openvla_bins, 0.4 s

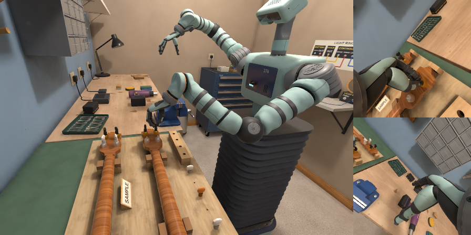R -39 -364 938, -5 91 42, -96 6 -26, 81, tips 13 -10 103, 18 89 104, 3 90 105. L -87 28 689, -6 91 42, 99 -1 15, 4, tips 13 -29 104, 21 -46 106, 6 -46 105. Base. Camera 423, 6 -91 -42

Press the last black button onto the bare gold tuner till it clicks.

128 128 128 128 128 128 255 128 128 128 128 128 128 128 128 128 128 128 128 129 112 120 0 128 128 128 128 128 128 128 128 128 128 128 128
